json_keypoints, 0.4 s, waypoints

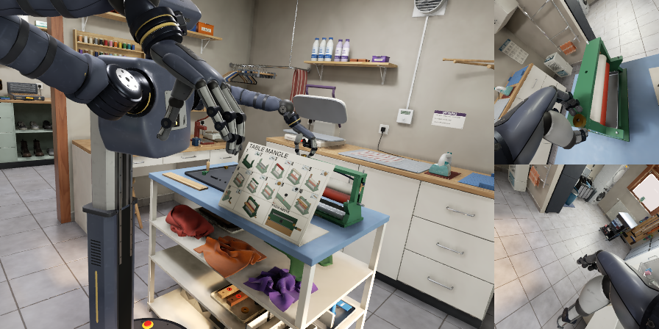R 392 -445 416, 0 0 -100, 100 0 0, 96, tips 15 -12 123, 21 106 124, 4 106 125, -13 107 122, -28 104 102. L 481 516 229, 1 0 -100, -100 -6 -1, 31, tips 15 -24 125, 24 -70 125, 6 -70 125, -10 -40 65, -21 -40 59. Base. Camera 579 -872 499, -24 94 -24, 96 27 10
{"right": {"points": [392.3, -444.6, 536.0, 334.2, -444.5, 416.0, 450.2, -444.5, 416.0], "thumb": [14.9, -12.1, 123.1], "index": [21.1, 105.7, 124.2], "middle": [3.9, 106.3, 125.3], "ring": [-12.6, 106.7, 121.6], "little": [-28.2, 104.4, 102.2]}, "left": {"points": [479.0, 515.5, 349.1, 455.3, 514.1, 228.8, 506.2, 517.3, 229.5], "thumb": [15.3, -23.8, 124.7], "index": [23.8, -69.5, 125.4], "middle": [6.2, -70.1, 125.1], "ring": [-9.6, -39.9, 65.0], "little": [-21.3, -40.0, 58.6]}, "base": [0.0, 0.0, 0.000]}

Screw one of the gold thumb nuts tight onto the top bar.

{"right": {"points": [392.3, -444.7, 536.0, 334.2, -444.6, 416.0, 450.2, -444.6, 415.9], "thumb": [14.9, -12.0, 123.1]}, "left": {"points": [478.3, 518.1, 348.9, 455.0, 512.7, 228.6, 505.0, 524.5, 229.3], "thumb": [15.1, -23.7, 124.7], "index": [23.8, -69.8, 125.4], "middle": [6.3, -70.0, 125.2], "ring": [-9.6, -39.9, 65.2], "little": [-21.4, -39.0, 59.6]}}
